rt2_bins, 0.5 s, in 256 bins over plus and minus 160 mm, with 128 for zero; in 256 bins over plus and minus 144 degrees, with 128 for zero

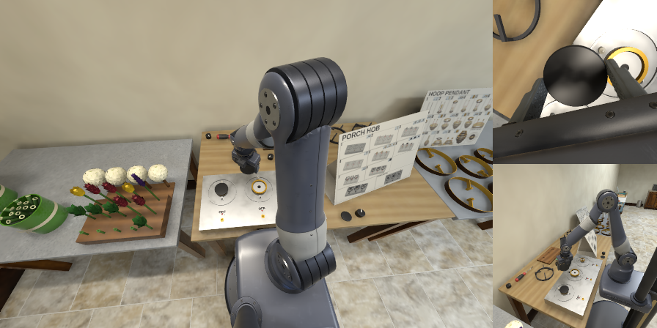R 452 101 159, 16 -11 -98, -60 -80 -1, 79. Base. Camera 14 148 778, 59 -5 -81, -9 -100 0

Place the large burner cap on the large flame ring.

0 78 92 101 128 128 122 96 128 128 128
